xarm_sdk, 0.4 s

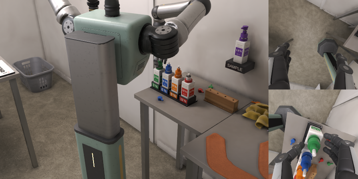R 505 9 1018, 0 0 -100, 100 9 0, 57, tips 0 -34 144, 23 37 146, 0 40 146, -23 36 146. L 442 428 1157, 0 0 -100, 0 -100 0, 126, tips 0 76 145, 23 -74 147, 0 -74 147, -23 -74 147. Base. Camera -917 -717 1720, 74 47 -48, 53 -85 -3
right.set_servo_cartesian([505.1, 9.3, 1018.2, -180.0, -0.1, 95.1])
right.set_gripper_position(381)
right.move_thumb(0.0, -33.8, 144.4)
right.move_index(23.0, 37.3, 146.4)
right.move_middle(0.0, 40.5, 146.3)
right.move_ring(-23.0, 35.8, 146.1)
left.set_servo_cartesian([442.2, 427.8, 1157.1, 179.9, 0.1, 0.0])
left.set_gripper_position(850)
left.move_thumb(0.0, 75.7, 144.9)
left.move_index(23.0, -74.1, 146.5)
left.move_middle(0.0, -74.1, 146.5)
left.move_ring(-23.0, -74.1, 146.5)
base.move(0.0, 0.0, 0.0)

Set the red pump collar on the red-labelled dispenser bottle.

right.set_servo_cartesian([505.2, 9.2, 1022.1, -180.0, -0.1, 95.1])
right.set_gripper_position(349)
right.move_thumb(0.0, -34.1, 144.4)
right.move_index(23.0, 33.7, 146.4)
right.move_middle(0.0, 34.6, 146.2)
right.move_ring(-23.0, 34.0, 145.8)
left.set_servo_cartesian([442.0, 428.0, 1157.1, 180.0, 0.1, 0.0])
